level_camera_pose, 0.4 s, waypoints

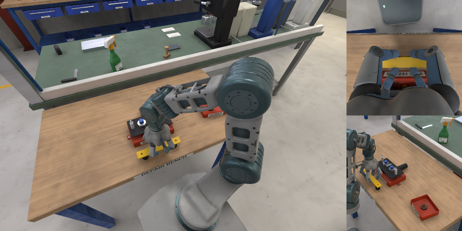R -63 634 349, 0 100 0, -93 0 37, 47, tips 0 -31 157, 32 0 157, 0 35 157, -36 0 157. Base. Camera 688, 0 76 65, 100 0 0
R484659337500600500407500537047t500500500i500500500m500500500r500500500 B500500500

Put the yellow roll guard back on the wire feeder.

R482636341500600500407500537032t500510497i486500495m500484494r514500495
